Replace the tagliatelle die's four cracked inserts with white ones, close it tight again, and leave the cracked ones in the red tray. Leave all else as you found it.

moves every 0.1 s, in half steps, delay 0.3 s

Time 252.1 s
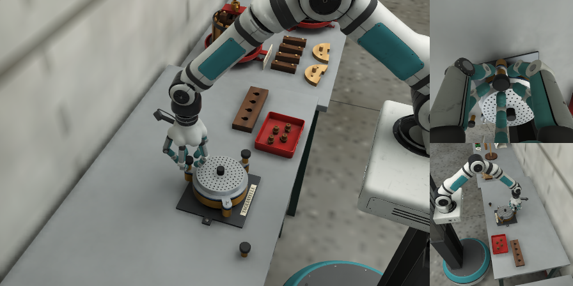C543 R486722467500600500598500521044t500469646i529491646m517524646r482524646l472491646e557587451

R503498501500394500500
R503498501500394500500
R503498501500394500500
R503498501500394500500
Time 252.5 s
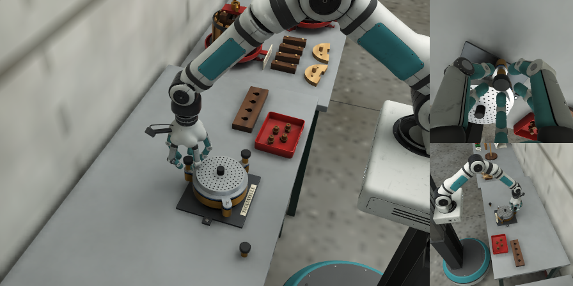C543 R486722467500600500554500584045t500469646i530491647m518525646r482524646l471491647e557587451

R503498501500392500500
R503498501500392500500
R504498503500394500500
R504498503500394500500r500501501
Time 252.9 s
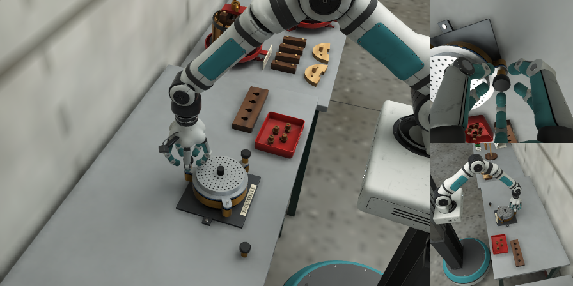C543 R486722467500600501478499598045t500469646i530491647m518525646r482524646l471491647e557587451

R503498501500394500500
R503498501500394500500
R503498501500394500500
R503498501500394500500
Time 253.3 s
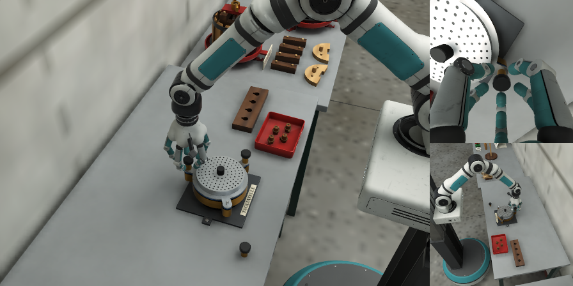C543 R486722468500600500415499553046t500469646i530491647m518525646r482525647l471491647e557587451

R503496501500394500500
R503496501500394500500
R503498501500394500500
R503498501500394500500
